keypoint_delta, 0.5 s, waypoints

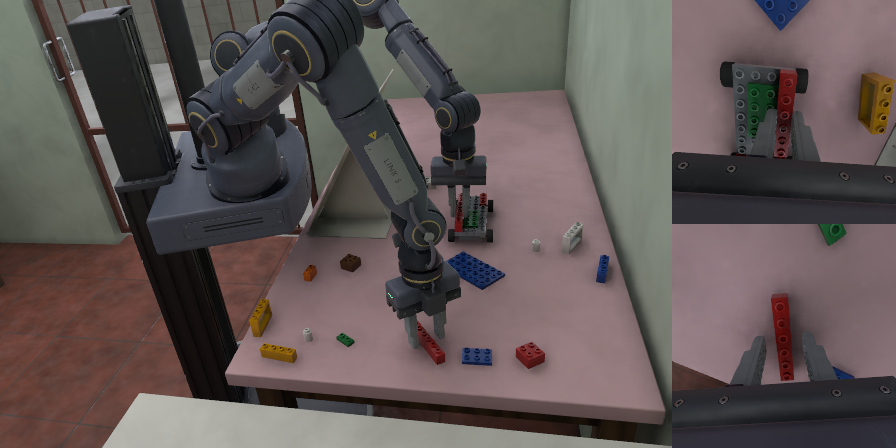R 64 652 719, 0 100 0, 93 0 36, 38. L 186 620 1063, -1 100 0, -97 -1 24, 14. Base. Camera 1417, -7 50 86, 99 14 0

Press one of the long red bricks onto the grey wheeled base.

R499500500537500513466500486 L500500500486500504515500497 B500500500
